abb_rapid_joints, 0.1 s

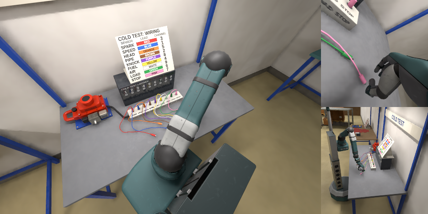R joints 78 49 116 -28 -28, 168 -525 50, -25 -20 -95, 56 -83 2, 13, tips 17 27 107, 17 67 108, 7 43 74. Torso joints 747. Base. Head -46 54. Camera -8 120 850, 42 -42 -81, -71 -70 0
MoveAbsJ [78.0,49.3,116.2,-27.6,-28.5], vmax, fine, tool0;
g_MoveTo 12.6;
Set_thumb [17.3,27.3,106.8];
Set_index [17.4,66.5,107.8];
Set_middle [6.6,43.3,74.1];
Set_torso [746.7];
Set_base [0.0,0.0,0.0];
Set_head [-45.5,53.6];

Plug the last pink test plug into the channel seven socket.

MoveAbsJ [78.0,50.0,115.9,-28.3,-28.5], vmax, fine, tool0;
Set_thumb [16.7,26.6,106.6];
Set_index [17.7,66.5,107.9];
Set_middle [6.6,43.3,74.3];
